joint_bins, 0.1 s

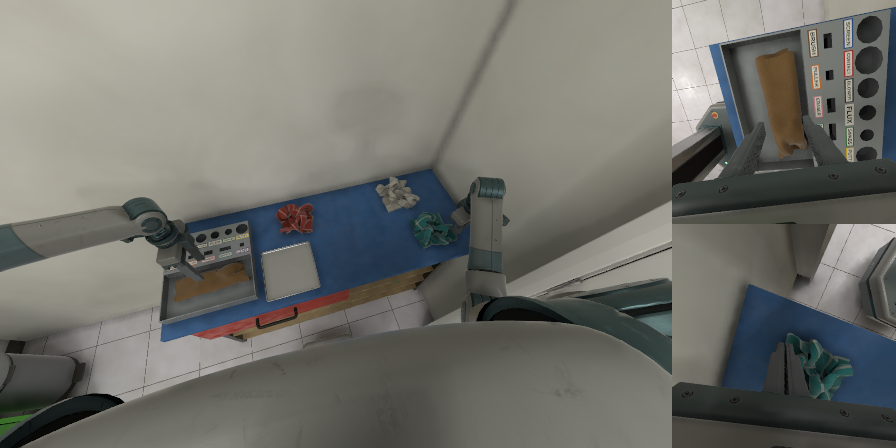R joints 7 18 24 95 8 -103 -40, 466 -552 839, 4 -13 -99, -28 95 -14, 2. L joints 73 56 -108 106 74 -65 -31, 485 351 899, -9 0 -100, 99 7 -9, 62. Torso joints 900. Base. Head -12 58. Camera 122 -14 1611, 51 -11 -85, -21 -98 0

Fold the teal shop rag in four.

128 130 126 128 130 127 133 4 129 128 128 129 128 127 129 124 128 128 128 128 128 128
